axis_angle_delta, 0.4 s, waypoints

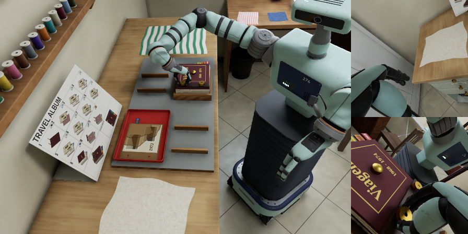R 417 -378 1014, -1 0 -100, -76 65 0, 18, tips 12 24 104, 19 55 105, 6 54 105. L 498 259 1205, 0 0 -100, -100 0 0, 81, tips 13 10 103, 18 -89 104, 3 -90 105. Base. Camera 903 391 1798, -32 -58 -75, -82 56 -8

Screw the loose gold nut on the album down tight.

right position: -0.1 0.0 0.0; rotation: 0.00 -0.01 -1.00 54.5; gripper: 0.3; thumb: 0.4 2.2 -0.8; index: -0.1 -1.0 -0.3; middle: -0.1 -1.1 -0.4
left position: -0.1 0.0 0.0; rotation: 0.05 -0.99 0.16 0.1
base: 0.0 0.0 0.0
